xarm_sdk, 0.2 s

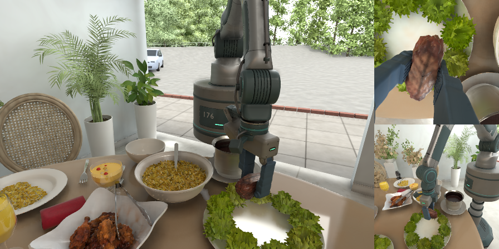R 529 282 97, -1 -1 -100, -49 -87 1, 36. Camera 1035 422 438, -79 -51 -34, -54 84 -1
arm.set_servo_cartesian([529.2, 281.9, 96.7, 179.3, 0.3, -29.2])
arm.set_gripper_position(344)

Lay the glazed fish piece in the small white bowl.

arm.set_servo_cartesian([528.2, 275.7, 101.0, 179.5, -0.1, -31.2])
arm.set_gripper_position(328)
